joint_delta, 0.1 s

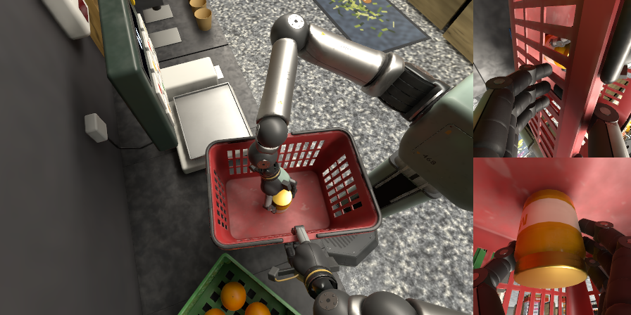R joints 120 58 -123 111 -62 30 -49, 476 -239 1106, -10 39 -92, -97 -25 0, 66, tips 0 -45 145, 23 37 147, 0 39 147, -23 30 146. L joints 115 8 -117 75 -31 58 -115, 546 -126 1212, -32 -56 -76, -39 -66 65, 3, tips 0 11 145, 23 -9 147, 0 -9 147, -23 -9 147. Torso joints 841. Camera 707 -141 1865, -24 -37 -90, -80 60 -3

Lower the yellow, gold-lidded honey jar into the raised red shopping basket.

R498503500503503497501485t500525496i500485498m500485498r500486497 L485517513500511507501497t500476486i500516493m500515494r500515494
